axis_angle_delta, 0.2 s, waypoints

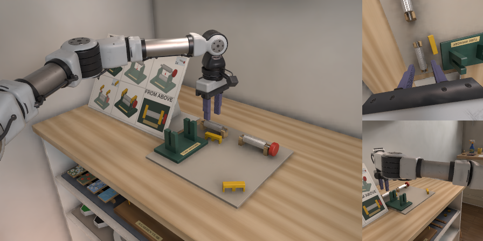R 871 -109 79, -1 0 -100, -99 14 1, 42. Base. Camera 113 -529 520, 72 51 -47, 57 -82 -3

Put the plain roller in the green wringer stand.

position: 0.2 -0.1 -0.6; rotation: -0.05 -0.97 -0.24 0.5
base: 0.0 0.0 0.0
